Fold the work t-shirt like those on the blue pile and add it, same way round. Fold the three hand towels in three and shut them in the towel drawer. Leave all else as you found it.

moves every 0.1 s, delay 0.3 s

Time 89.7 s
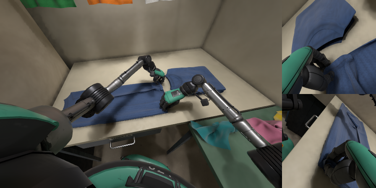C550 R533625319489599499402489484000t517547619i520561625m504560624r488556622l473559609e589584249 L526625371497600499403497477001t517455620i520439626m504440625r487444622l472442610e454576302 E517546

Rr500499500 Ll500501500
Ri500482494m501491497
Ri500482493r500499500
Rt502518491l500499500 Lm500510496
Ri500482493m500491496r500498500
R500501500 L499500500
R500499500500500498500 L499498500t501479490r500501500
R500495500500500497500 L499494500
R499491500501500496500 L499490500501500499500i499521492
R499488500501501496500i501481493 L499487500501500498500m501510495r500502500l500501500
R499487499501501496500 L498487499
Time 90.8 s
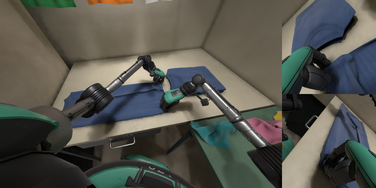C550 R532624318489599498402489484000t516546620i519560626m504559625r487554622l472556609e589584249 L525625371496600499403496477001t518455621i521439626m503441626r487446622l472445610e454576302 E517546

R498487499500500496500t502519491 L498487499500500499500t501479489m501511495
R498487500500500497500l500499500 L499487499500500499500
R498489500500500497500m501490496 L499489500500500498500
R499492500t502520490 L499491500
R500495500500500498500i498480492r500499500
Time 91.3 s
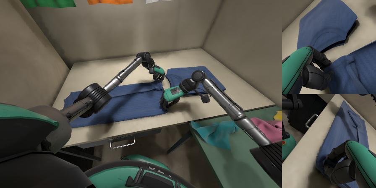C550 R532619318496600500401496485000t517546620i522560626m504559625r488553622l472556609e590582250 L525619371498600500403498477001t518455621i521439626m504441626r487447622l472446610e451577302 E517546

R500497500 L500498500
Rl501499500 Lt501478489
Rt502520490
hold
Li498522491l501501500
